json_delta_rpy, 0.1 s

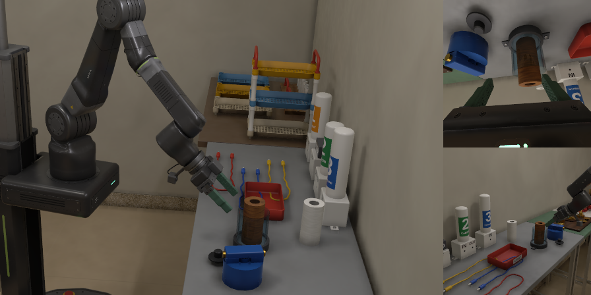R 617 -191 993, 72 4 -69, -6 100 0, 90. Camera 899 -1628 1743, -20 90 -38, 97 24 6

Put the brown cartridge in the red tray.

{"arm": {"position": {"x": 5.2, "y": 7.1, "z": 4.2}, "rotation": {"roll": 0.0, "pitch": -0.1, "yaw": 0.7}}}
